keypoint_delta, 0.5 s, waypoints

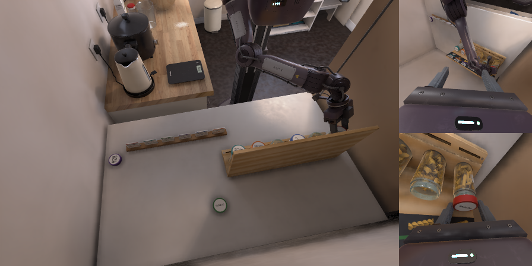R 546 701 396, 36 80 -48, 80 0 60, 58. L 430 320 684, -40 76 -51, 82 54 17, 80. Base. Camera 862, -4 87 50, 100 4 0

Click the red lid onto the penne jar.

R497525501509500506493500494 L499500501500499499500500499 B500500500
